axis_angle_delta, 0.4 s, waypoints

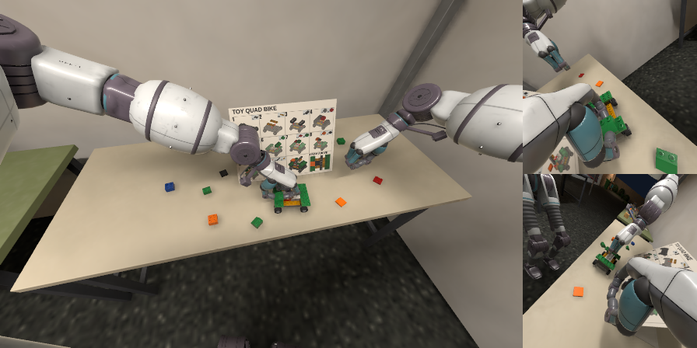R 682 -290 127, 1 0 -100, -27 96 0, 0, tips 23 50 131, 30 65 134, 9 55 83. L 559 -17 60, -5 4 -100, -15 99 5, 13, tips 24 -34 133, 26 -81 135, 9 -56 79. Base. Head 6 51. Camera 218 8 605, 63 7 -77, 11 -99 0

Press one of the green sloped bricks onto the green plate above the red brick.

right position: 0.0 0.0 0.0; thumb: 0.0 -0.1 0.1; index: 0.0 0.2 0.1; middle: 0.0 0.0 -0.4
left position: 0.0 0.0 0.2; rotation: 0.91 0.33 0.26 0.2; gripper: 1.6; thumb: 0.0 0.1 0.0; index: 0.0 -0.2 0.0; middle: 0.0 0.0 0.0
base: 0.0 0.0 0.0
